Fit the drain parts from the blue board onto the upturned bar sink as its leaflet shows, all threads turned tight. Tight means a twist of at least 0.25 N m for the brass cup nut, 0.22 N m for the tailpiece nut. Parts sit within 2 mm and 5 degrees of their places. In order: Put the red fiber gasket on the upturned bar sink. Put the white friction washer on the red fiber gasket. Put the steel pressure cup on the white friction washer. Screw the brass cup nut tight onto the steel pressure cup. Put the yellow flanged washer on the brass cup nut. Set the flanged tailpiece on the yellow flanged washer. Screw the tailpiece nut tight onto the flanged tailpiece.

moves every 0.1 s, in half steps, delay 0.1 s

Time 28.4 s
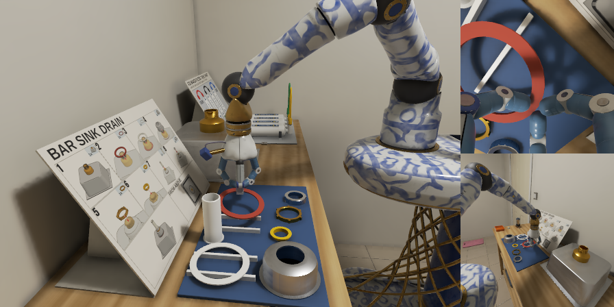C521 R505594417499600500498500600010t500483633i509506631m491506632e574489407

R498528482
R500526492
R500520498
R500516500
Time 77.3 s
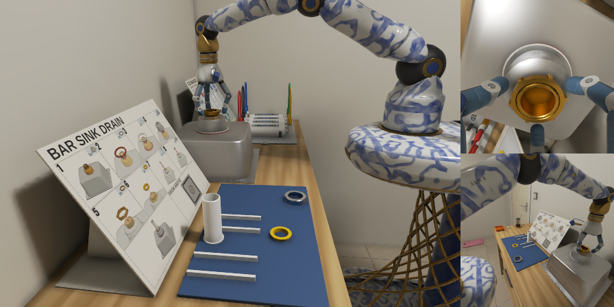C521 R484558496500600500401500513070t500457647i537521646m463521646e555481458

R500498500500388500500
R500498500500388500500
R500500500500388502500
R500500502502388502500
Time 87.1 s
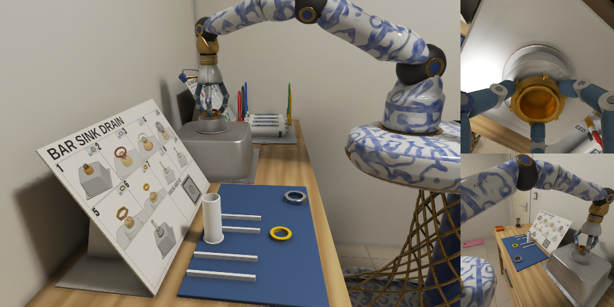C521 R484559496500600500516500599055t500465647i531518646m470518646e552486452

R500502500500616500500i489495497m509492497e493518483
R500502500500616500500
R500502500500618500500
R502502500500618500500
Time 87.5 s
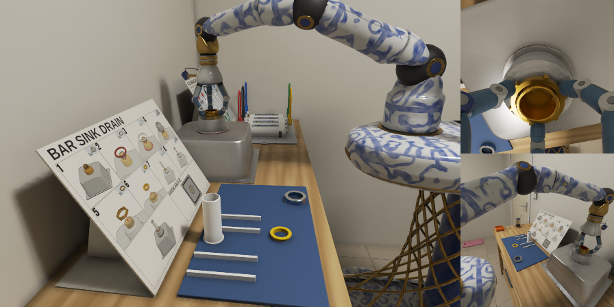C521 R484559496500600500586500551055t500465647i530518646m470518646e550489449

R502502500500610500500t500507498i492496498m507494498e493518485
R502502500500566500500t500502499i497499499m503498499
Rt500499500i500501500m500501500
Rt500499500i501501500m499501500
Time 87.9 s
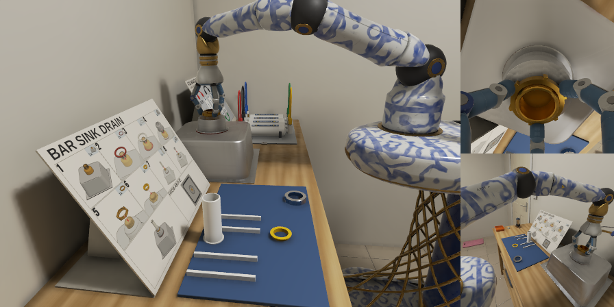C521 R484559496500600500598500481055t500464647i531518646m469518646e549492446

R500502500500490498500t500499500i502501500m498501500
R500500500500448500500t500498500i502502500m498501500
R500498500500404500500t500494500i505503500m495503500
R500498500502386500500t500494500i505503500
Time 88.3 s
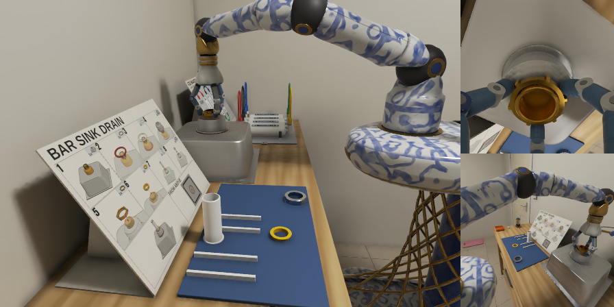C521 R484559496500600500600500496060t500462647i533519646m467519646e549491447

R500498502502382500500t500496500
R500498500500380500500i502501500e506486509
R500498500500382500500
R500500500500382500500
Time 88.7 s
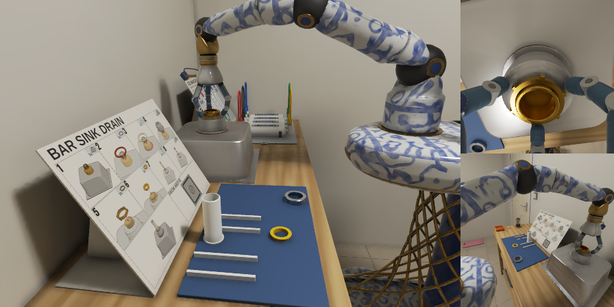C521 R484559496500600500566500575070t500457647i537522646m464522646e551488450

R500498502500382500500
R500498500500382500500
R500498500500382500500e507490513
R500500500500382500500
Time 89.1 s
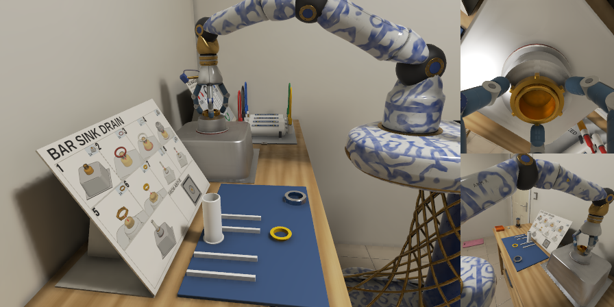C521 R484559496500600500483500599070t500457647i537522646m463522646e552484453

R500500500500382500500
R500498500500382500500
R502498502500382500500
R500498500500382500500
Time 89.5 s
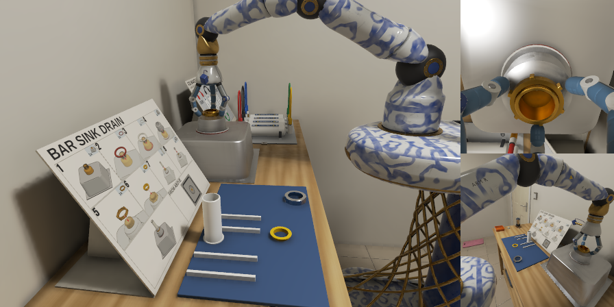C521 R484559496500600500413500549070t500457647i537522646m463522646e554482457

R500500500502382500500e505494513
R500500500502382500500
R500498500500382500500
R500498502500382500500
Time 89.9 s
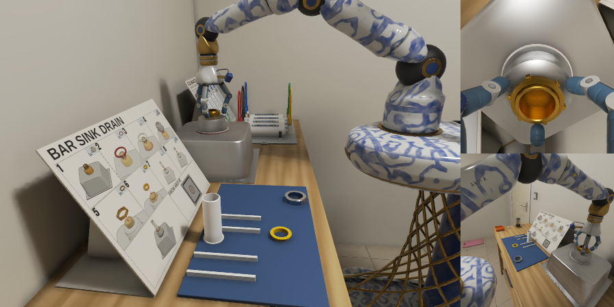C521 R484559496500600500407500463070t500457647i537522646m463522646e555480460

R500500500500382500500
R500500498500382500500
R500498500500382500500e507494515
R500498500500382502500
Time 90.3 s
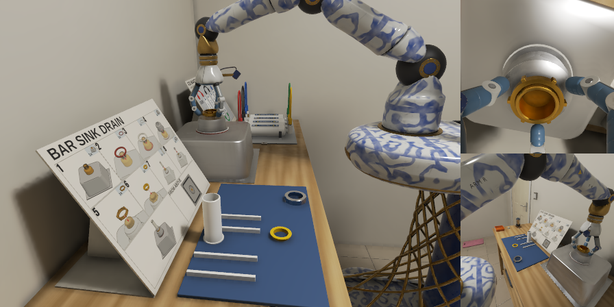C521 R484559496500600500471500404070t500457647i537522646m463522646e557478466

R500500500500390502500
R502500502502432500500
R502500500500476500500
R500500498500496500500
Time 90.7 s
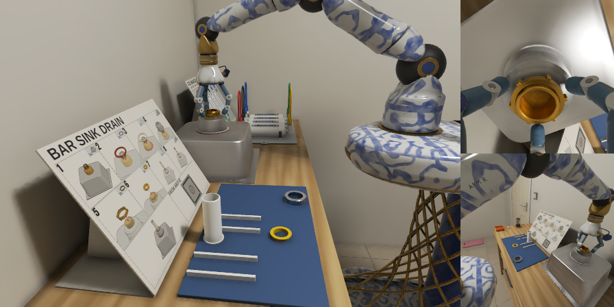C521 R484559496500600500543500410070t500457647i537522646m463522646e558477469

hold
Rt500503500i498499501m502498501
R500498500500506500500t500505500i496498501m504497501
R500498500500510500500t500505500i496497500m504497500
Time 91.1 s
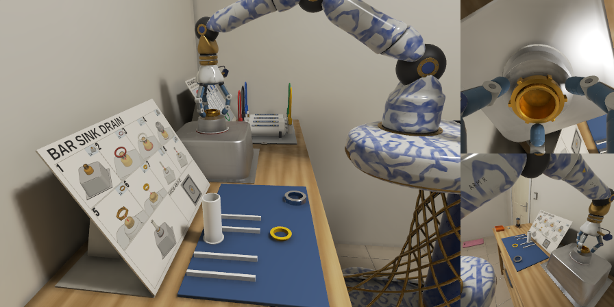C521 R484559496500600500544500410068t500458647i537521647m464521647e558477469

R500498500500510500500t500506500i495497500m505497500
R500500502500518500500t500506500i495497500m505497500
R500500502500556500500t500506500i495497500
R502500500500596500500t500501499i498499499m501499499
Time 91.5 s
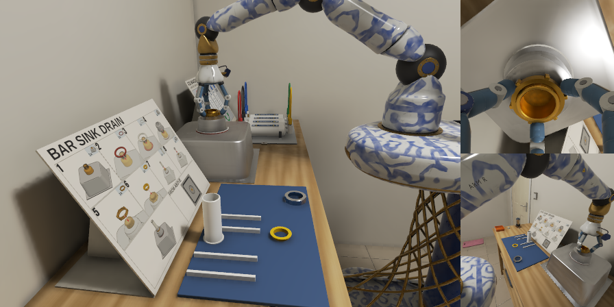C521 R484559496500600500531500405057t500465647i532519647m469519647e558477468

R502500498500614500500t500504498i494497498m506496498e493506475
R500500498498616500500t500508498i490495497m510493497
R500500500498616500500t500510497i488494496m512492496
R500500500498618500500
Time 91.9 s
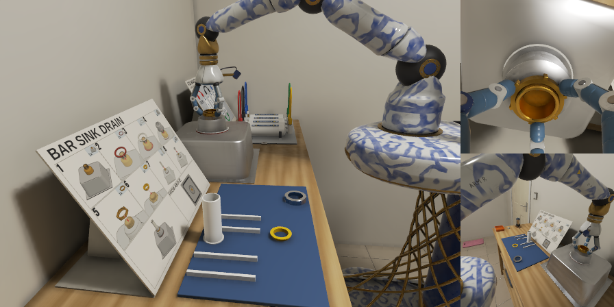C521 R484559496500600500449500414055t500465647i531518646m470518647e557478464

R500500500500618500500
R500500500500618498500i489494497e489512478
R500500500498616500500
R500500500498616500500
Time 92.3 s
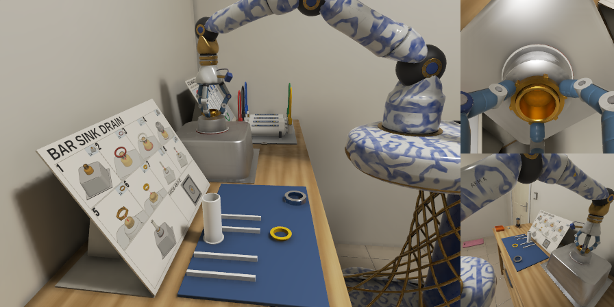C521 R484559496500600500401500485055t500465646i531518646m470518646e555480460

R500500500500618500500
R500500500500618500500
R500500500500616500500e491514477
R500500500500618500500
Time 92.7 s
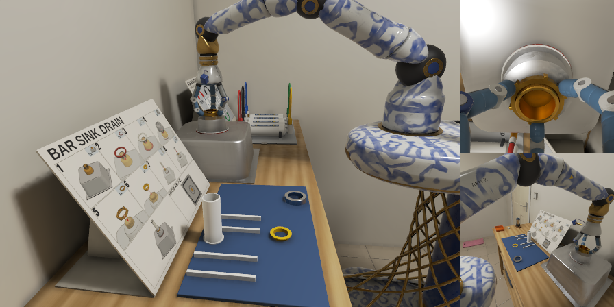C521 R484559496500600500425500567055t500465646i531518646m470517646e554482456

R500500500500618500500
R500500500498618500500
R500500500500616500500
R500500500500616500500e492516481
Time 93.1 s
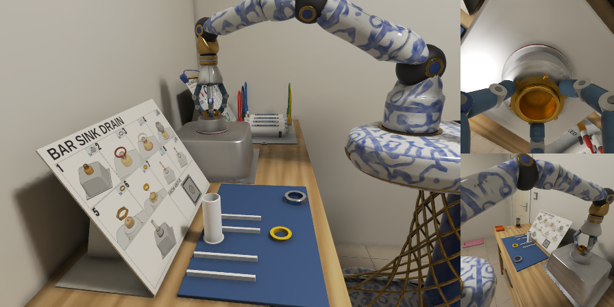C521 R484559496500600500505500600055t500465646i531518646m470517646e552485453

R500500500500618500500
R500500500500618500500
R500500500500618500500
R500500500500618500500
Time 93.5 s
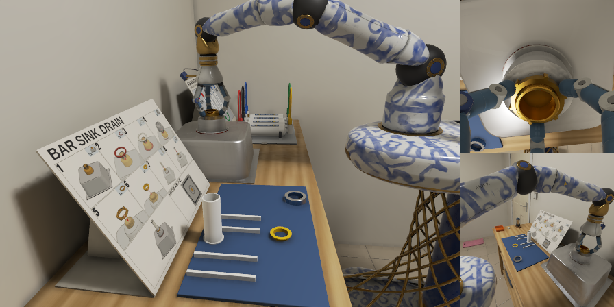C521 R484559496500600500580500560055t500465646i531518646m470518646e550488450

R500500500500618500500e493518485
R500500500500608500500t500507499i491496498m508494498
R500500500500566500500t500503499i497499499m503498499
Rt500499500i501500500m499500500
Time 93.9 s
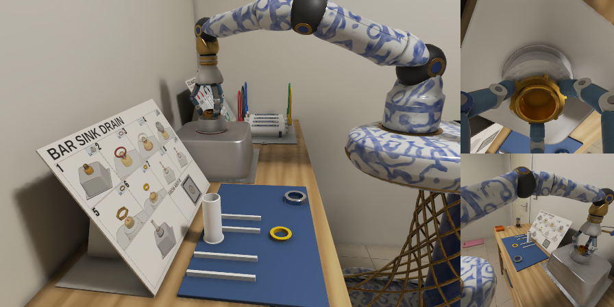C521 R484559496500600500599500483055t500465646i531518646m470518646e549491447

R500500500500500500500t500499500i501501500m499501500
R500500500500488500500t500498500i502501500m498501500
R500500500500448500500t500498500i502501500m498501500
R500500500502406500500t500494500i505502500m495503500
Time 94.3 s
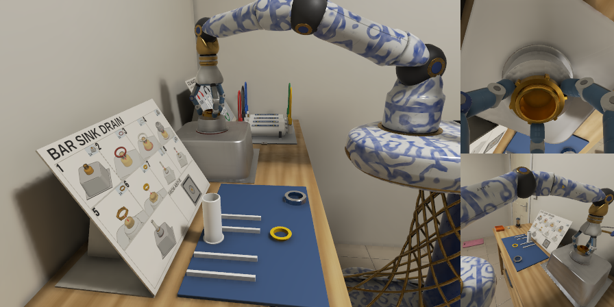C521 R484559496500600500599500488059t500463647i533519647m468519646e549492447

R500498502502386500500i504502500e505488507
R502498500500380500500
R500500500500380500500m498501500
R500498500500382500500
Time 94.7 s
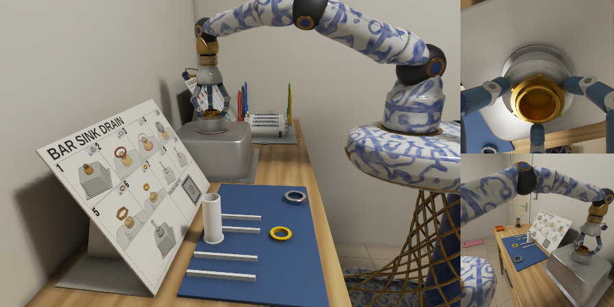C521 R484559496500600500574500567069t500458646i537521646m464521646e550489449

R500498500500382500500
R500498500500382500500e506490511
R500500502500382500500
R500500500500382500500
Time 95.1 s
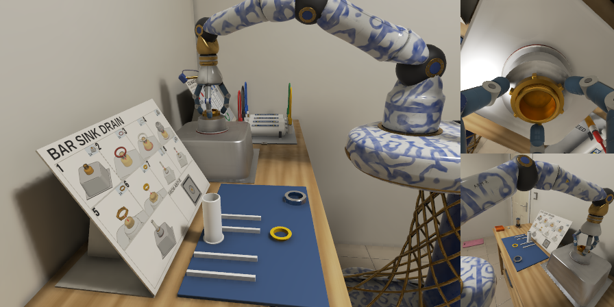C521 R484559496500600500495500600069t500457646i537521646m463521646e552486452

R500498500500382500500
R502498500500382500500
R500498500500382500500
R500500502500382500500e505492513
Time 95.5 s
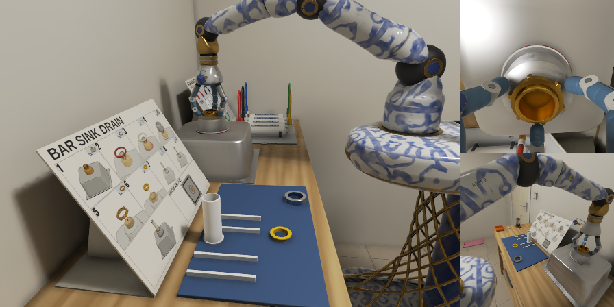C521 R484559496500600500419500558070t500457646i537521646m463521646e554482456

R500498500500382500500
R500500500502382500500
R500500500502382500500
R500498500500382500500
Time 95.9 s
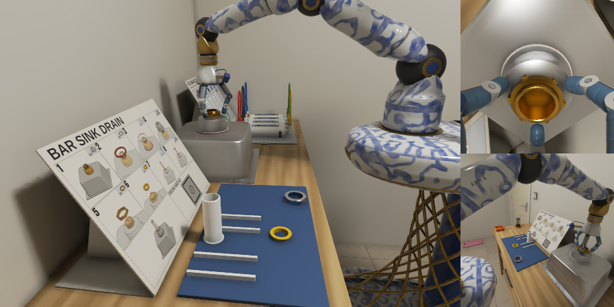C521 R484559496500600500404500473070t500457646i537521646m463521646e555480459

R500498500500382500500
R500500500500382500500
R500500500500382500500e505498515
R500498500500382500500
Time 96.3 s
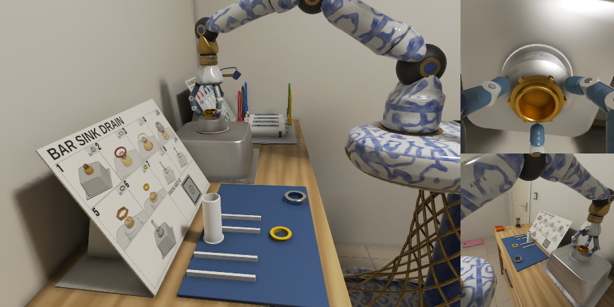C521 R484559496500600500460500408070t500457646i537521646m463521646e557479464

R502498500502382500500
R500498502500390502500
R500498500500430502500
R500500500500476500500
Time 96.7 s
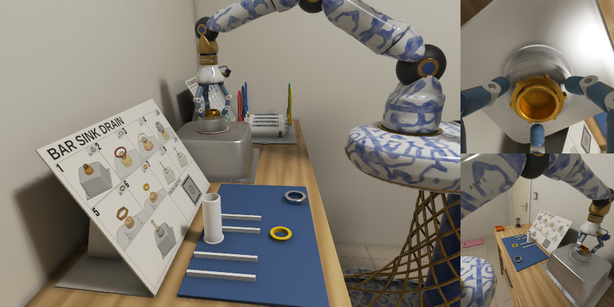C521 R484559496500600500541500409070t500457646i537521646m463521646e558478468

hold
hold
R502500500500506500500t500503500i497499500m502499500
R502500498500512500500t500505500i496498500m504498500
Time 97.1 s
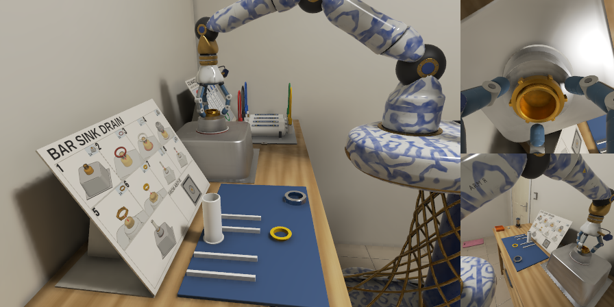C521 R484559496500600500544500410069t500457646i537521646m463521646e558478469

R500498500500514500500i496498500
R500498500500520500500t500505500i496498500m504498500
R500500500500556500500t500505500i496498500m504497500
R500500500500596500500t500505500i496498500m504497500
